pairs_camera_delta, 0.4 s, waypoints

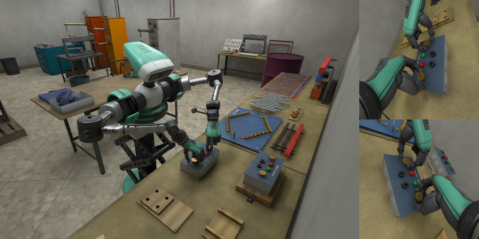R 69 198 967, 0 88 47, 100 -4 7, 31, tips 14 24 124, 25 70 125, 6 70 125, -10 42 58, -22 41 52. L 158 144 1057, 1 88 47, 9 -47 88, 30, tips 16 -25 124, 24 -70 125, 6 -69 125, -10 -40 62, -21 -40 55. Base. Camera 721, -1 -88 -48

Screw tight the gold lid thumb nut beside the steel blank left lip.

R: position x=+2 y=+1 z=-3 rotation rx=-0.2 ry=-37.0 rz=-20.3 grip=-1 thumb thumb_x=+0 thumb_y=-1 thumb_z=+0 index index_x=+0 index_y=-1 index_z=+0 middle middle_x=+0 middle_y=+0 middle_z=+0 ring ring_x=+0 ring_y=+0 ring_z=+3 little little_x=+1 little_y=-1 little_z=+4 | L: position x=-4 y=+2 z=-1 rotation rx=-0.3 ry=-37.2 rz=-19.7 grip=+2 thumb thumb_x=-1 thumb_y=+2 thumb_z=+0 index index_x=+0 index_y=+1 index_z=+0 middle middle_x=+0 middle_y=+0 middle_z=+0 ring ring_x=+0 ring_y=+0 ring_z=+3 little little_x=+0 little_y=+0 little_z=+3 | base forward=+0 left=-1 turn_left=+0.0
